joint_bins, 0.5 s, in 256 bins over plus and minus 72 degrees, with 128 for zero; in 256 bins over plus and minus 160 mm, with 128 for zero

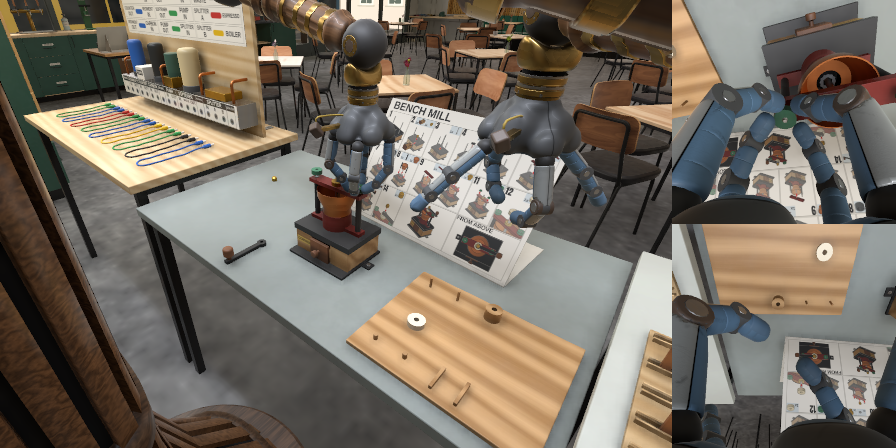R joints 79 77 -97 129 75 -93 5, 499 -370 1048, 0 0 -100, 71 71 0, 46, tips 0 -33 163, 146 0 158, 0 33 163, -146 0 158. L joints 19 85 -107 112 78 -76 37, 519 -55 987, 0 0 -100, -52 85 0, 18, tips 0 24 177, 21 8 175, 14 -14 172, -27 1 179. Torso joints 453. Base. Camera -72 -517 1343, 64 57 -52, 67 -74 0

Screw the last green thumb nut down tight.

128 128 128 128 128 128 128 60 128 128 128 128 128 128 128 128 128 128 128 128 129 131 133 131 132 124 131 44 128 128 129 130 122 130 120 123 131 129 128 128 128 128 128 128
